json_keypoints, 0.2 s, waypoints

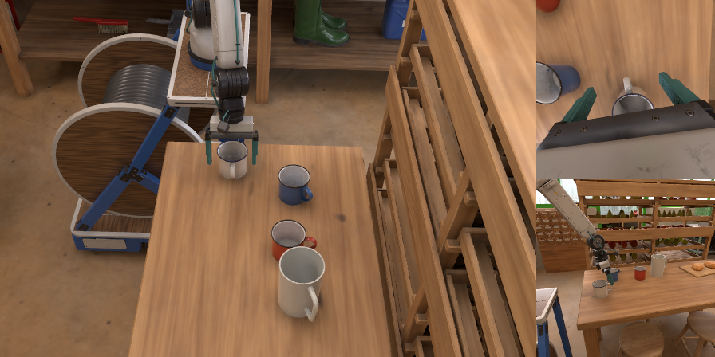R 320 -555 866, 1 -30 -96, -100 -3 0, 110. Camera 394 -1706 2012, 2 69 -73, 100 1 3
{"arm": {"points": [318.5, -519.6, 980.6, 384.7, -552.8, 865.9, 254.8, -557.2, 865.9]}}

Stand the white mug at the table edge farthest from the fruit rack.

{"arm": {"points": [319.1, -520.6, 978.5, 385.5, -553.7, 864.0, 255.6, -558.2, 863.8]}}
